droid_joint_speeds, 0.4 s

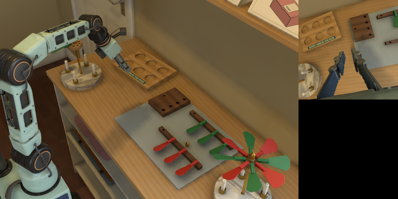R joints -22 -1 1 101 -12 54 26, 511 153 1098, 46 2 -89, 3 -100 -1, 22. Torso joints 242. Base. Camera -91 -937 2019, 41 62 -67, 83 -56 -2

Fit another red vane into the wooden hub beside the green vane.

[0.29, -0.05, -0.30, 0.30, 0.31, -0.31, -0.70, 0.84, 0.000, 0.000, 0.000, 0.000]
